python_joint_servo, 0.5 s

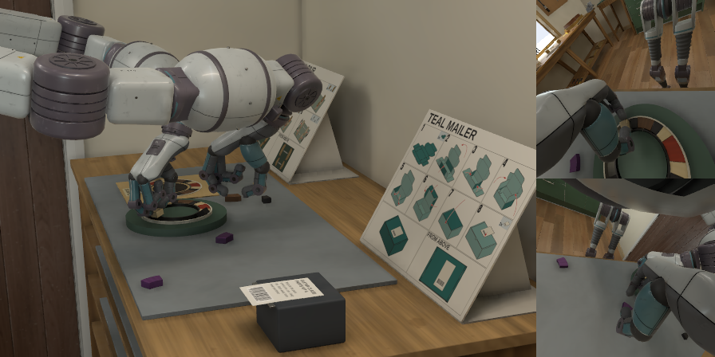R joints 87 23 -81 58 111 -103 -114, 732 -104 1013, 1 0 -100, -88 48 -1, 14, tips 24 34 133, 26 82 135, 9 54 93. L joints 84 38 -92 96 106 -73 -80, 575 72 934, 8 9 -99, 66 74 12, 7, tips 24 -38 133, 27 -75 136, 9 -55 81. Torso joints 554. Base. Camera 610 -1756 1506, 11 96 -27, 99 -12 -2
right.servo_j([1.520, 0.394, -1.412, 1.013, 1.933, -1.795, -1.986])
right.gripper.move(0.014)
right.move_thumb(0.024, 0.034, 0.133)
right.move_index(0.026, 0.082, 0.135)
right.move_middle(0.009, 0.054, 0.093)
left.servo_j([1.468, 0.663, -1.599, 1.673, 1.848, -1.271, -1.393])
left.gripper.move(0.007)
left.move_thumb(0.024, -0.038, 0.133)
left.move_index(0.027, -0.075, 0.136)
left.move_middle(0.009, -0.055, 0.081)
torso.move(0.554)
base.move(0.000, 0.000, 0.000)

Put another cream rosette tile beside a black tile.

right.move_index(0.025, 0.082, 0.135)
right.move_middle(0.009, 0.054, 0.092)
left.servo_j([1.474, 0.637, -1.609, 1.646, 1.863, -1.308, -1.359])
left.gripper.move(0.000)
left.move_thumb(0.026, -0.042, 0.132)
left.move_index(0.028, -0.071, 0.134)
